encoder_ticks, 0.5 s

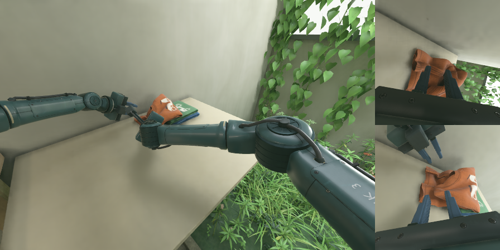R joints 91 -15 -104 65 -154 50 40, 589 243 79, 82 43 -38, 56 -46 69, 31. L joints 103 55 -117 72 117 -19 -119, 696 362 83, 80 -28 -52, 41 -37 83, 30. Torso joints 268. Base. Head 8 33. Camera 118 13 396, 83 12 -54, 14 -99 0
3082,1878,861,2789,294,2617,2503,31,3217,2673,715,2868,3380,1834,696,30,268,0,0,2048,2140,2423

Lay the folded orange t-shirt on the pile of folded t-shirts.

3104,1916,874,2913,283,2696,2532,31,3284,2750,665,2954,3360,1830,708,31,267,0,0,2048,2139,2424
